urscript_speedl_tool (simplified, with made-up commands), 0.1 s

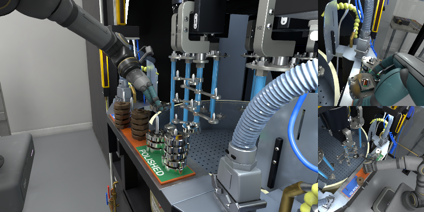R 1 156 537, 54 84 8, 14 0 -99, 32, tips 12 8 104, 13 67 105, 5 37 53. Base. Camera 1163, 0 29 96, 100 -1 0

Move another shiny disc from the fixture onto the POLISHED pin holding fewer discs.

speedl(in_tool([-0.001, 0.006, -0.001, -0.04, -0.01, 0.00]), a=5)
rq_move(203)
set_thumb([0.000, 0.000, 0.000])
set_index([0.000, 0.000, 0.000])
set_middle([0.000, 0.000, 0.000])
set_base([0.000, 0.000, 0.00])
